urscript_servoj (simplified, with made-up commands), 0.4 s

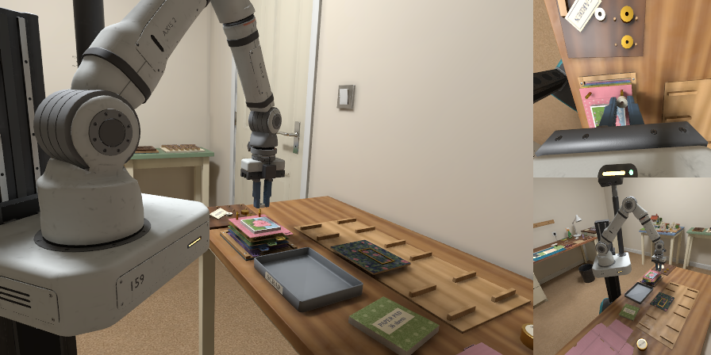R joints -75 34 118 1 28 117, 182 449 92, 0 0 -100, 68 73 0, 18. Torso joints 542. Base. Camera 477 -403 363, -31 93 -22, 94 32 4
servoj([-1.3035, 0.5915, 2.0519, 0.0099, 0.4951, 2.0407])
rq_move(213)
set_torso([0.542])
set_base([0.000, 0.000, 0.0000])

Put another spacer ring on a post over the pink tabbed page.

servoj([-1.3159, 0.6104, 2.0428, 0.0108, 0.4845, 2.0518])
rq_move(230)
set_base([0.000, 0.000, 0.0001])
